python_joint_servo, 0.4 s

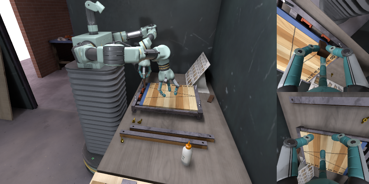R joints 103 40 -107 96 -118 85 59, 581 -218 218, 24 1 -97, -87 44 -21, 56, tips 0 -37 147, 31 18 146, -32 18 146. L joints 101 25 -105 125 -112 85 -129, 371 56 193, -2 -8 -100, -92 38 -1, 22, tips 0 18 146, 15 -9 146, -18 -10 146. Torso joints 431. Base. Camera 595 -1042 663, -21 85 -48, 97 23 -3
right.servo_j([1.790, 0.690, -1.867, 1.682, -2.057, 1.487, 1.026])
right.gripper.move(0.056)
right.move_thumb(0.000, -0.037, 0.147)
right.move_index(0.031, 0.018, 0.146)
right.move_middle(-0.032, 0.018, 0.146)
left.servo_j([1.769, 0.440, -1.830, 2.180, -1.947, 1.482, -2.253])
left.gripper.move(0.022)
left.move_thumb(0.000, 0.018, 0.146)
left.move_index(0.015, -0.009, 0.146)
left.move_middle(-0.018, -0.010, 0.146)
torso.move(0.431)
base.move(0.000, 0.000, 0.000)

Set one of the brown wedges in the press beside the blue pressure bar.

right.servo_j([1.792, 0.685, -1.870, 1.682, -2.062, 1.491, 1.031])
right.gripper.move(0.057)
right.move_index(0.031, 0.018, 0.147)
right.move_middle(-0.031, 0.018, 0.146)
left.servo_j([1.776, 0.380, -1.891, 2.207, -2.001, 1.496, -2.302])
left.gripper.move(0.007)
left.move_thumb(0.000, 0.009, 0.142)
left.move_index(0.009, -0.004, 0.143)
left.move_middle(-0.008, 0.000, 0.140)
